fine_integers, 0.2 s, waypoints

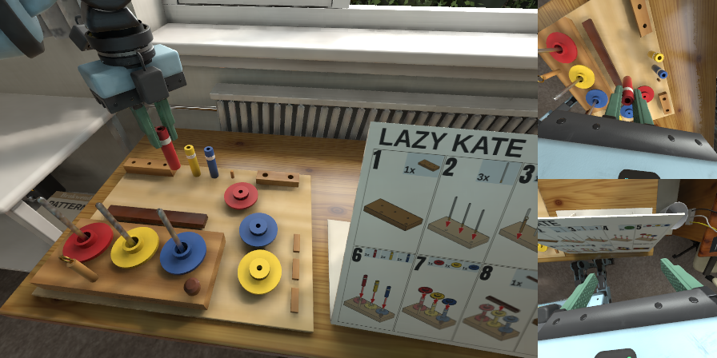R 320 -418 342, 0 0 -100, 0 -100 0, 110. L 562 156 186, 1 0 -100, 70 -71 1, 19. Base. Head -3 46. Camera 241 -4 409, 69 -3 -72, -5 -100 0
32005,-41769,34231,-31409,-9,-14,11000,56215,15647,18596,28980,11925,97,1876,0,0,0,-485,8072

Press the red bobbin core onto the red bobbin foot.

32005,-41771,34239,-31419,-6,-13,11000,53370,19290,20857,28828,12322,33,773,-3,11,0,-492,8065
